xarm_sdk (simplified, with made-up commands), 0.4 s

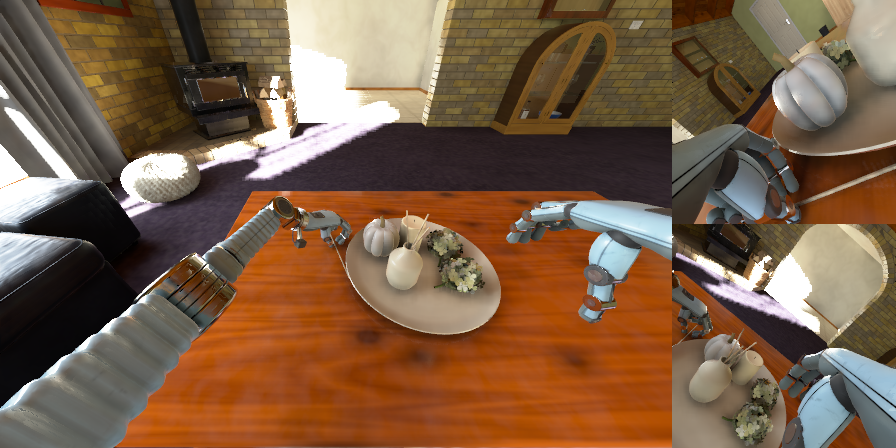R 518 -300 283, 0 0 -100, 100 0 0, 108, tips 16 23 126, 25 155 127, 7 155 127, -11 156 122, -28 156 103. L 853 2 17, 3 -4 -100, -57 82 -5, 15, tips 16 -73 126, 26 -104 127, 7 -105 127, -9 -63 72, -20 -60 63. Camera 310 0 526, 78 0 -63, 0 -100 0
right.set_servo_cartesian([517.9, -300.4, 283.1, -179.9, 0.2, 90.1])
right.set_gripper_position(850)
right.move_thumb(16.1, 22.8, 126.3)
right.move_index(24.9, 155.2, 127.3)
right.move_middle(6.5, 155.2, 127.3)
right.move_ring(-11.4, 155.9, 122.4)
right.move_little(-28.0, 155.9, 103.0)
left.set_servo_cartesian([853.3, 2.3, 17.3, -177.0, -0.2, -145.1])
left.set_gripper_position(120)
left.move_thumb(16.3, -72.9, 126.3)
left.move_index(25.5, -104.4, 127.3)
left.move_middle(7.1, -105.0, 127.1)
left.move_ring(-9.1, -62.9, 72.1)
left.move_little(-20.3, -60.3, 63.1)

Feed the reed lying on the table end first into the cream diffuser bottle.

right.set_servo_cartesian([518.1, -300.3, 282.9, -179.9, 0.2, 90.1])
right.move_middle(6.6, 155.1, 127.3)
right.move_ring(-11.4, 155.8, 122.5)
left.set_servo_cartesian([852.7, 2.4, 12.8, -177.0, -0.2, -145.1])
left.set_gripper_position(26)
left.move_thumb(16.3, -74.9, 125.9)
left.move_index(25.6, -95.6, 127.2)
left.move_middle(7.1, -96.2, 127.0)
left.move_ring(-9.5, -62.6, 72.1)
left.move_little(-19.6, -60.2, 63.2)
